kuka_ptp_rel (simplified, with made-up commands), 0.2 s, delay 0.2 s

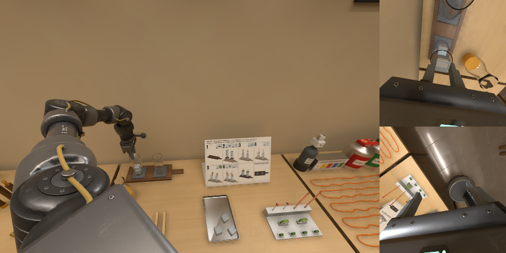R joints 115 49 -123 104 -73 12 21, 505 -394 383, 0 0 -100, -86 -50 0, 110. L joints 66 82 -96 74 -61 5 -142, 333 705 198, -1 0 -100, -70 -71 1, 31. Torso joints 925. Base. Head 41 37. Camera 116 58 856, 60 53 -60, 66 -75 0

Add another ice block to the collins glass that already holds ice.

R: PTP_REL {A1 -0.01, A2 -0.07, A3 0.01, A4 -0.04, A5 -0.01, A6 0.02, A7 0.03}
L: PTP_REL {A1 -0.49, A2 -0.10, A3 -0.12, A4 -0.01, A5 0.80, A6 -0.05, A7 0.18}
L: GRIP(25.0)
